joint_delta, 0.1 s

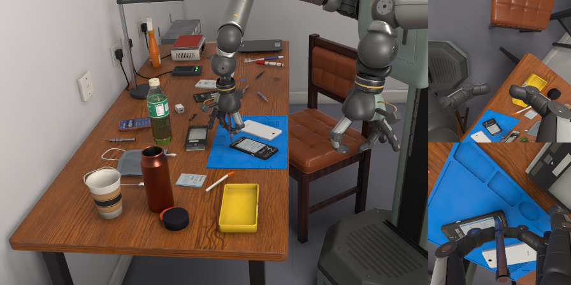R joints 112 29 -129 95 -61 18 -130, 554 -210 60, -4 -1 -100, 23 -97 0, 5, tips 0 -13 129, 23 81 144, 0 10 131, -23 81 144. L joints 137 55 -123 125 -77 14 -25, 473 287 217, 18 1 -98, 98 -2 18, 26, tips 0 23 129, 23 -102 129, 0 -21 131, -23 -102 129. Torso joints 630. Base. Camera 1066 995 770, -30 -81 -49, -92 39 -8

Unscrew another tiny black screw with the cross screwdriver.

R519478462504532508247495t500521484i500501500m500467468r500501500 L500499500499500501500501t500501500i500500500m500500500 B500500500
